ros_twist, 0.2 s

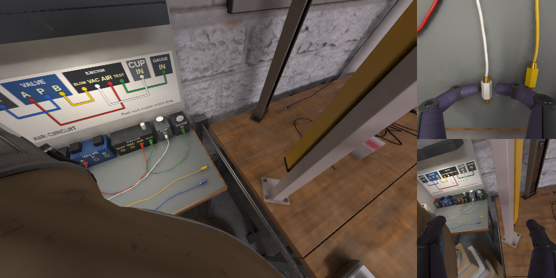R 240 -254 544, 45 78 -44, 76 -59 -27, 126, tips 0 -74 146, 0 74 147. L -75 592 6, 0 0 -100, -55 -83 0, 23, tips 0 20 130, 0 -19 130. Base. Head 27 51. Camera 79 35 671, 56 29 -78, 45 -89 0

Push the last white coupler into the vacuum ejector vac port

right_twist: {linear: {x: 0.000, y: 0.000, z: 0.000}, angular: {x: 0.00, y: 0.00, z: 0.00}}
right_gripper: {position: 0.126}
right_thumb: {thumb_x: 0.000, thumb_y: 0.000, thumb_z: 0.000}
right_index: {index_x: 0.000, index_y: 0.000, index_z: 0.000}
left_twist: {linear: {x: 0.000, y: -0.001, z: -0.012}, angular: {x: 0.00, y: 0.00, z: 0.00}}
left_gripper: {position: 0.022}
left_thumb: {thumb_x: 0.000, thumb_y: 0.000, thumb_z: 0.000}
left_index: {index_x: 0.000, index_y: 0.000, index_z: 0.000}
cmd_vel: {linear: {x: 0.000, y: 0.000}, angular: {z: 0.00}}
head: {pan: 0.00, tilt: 0.00}
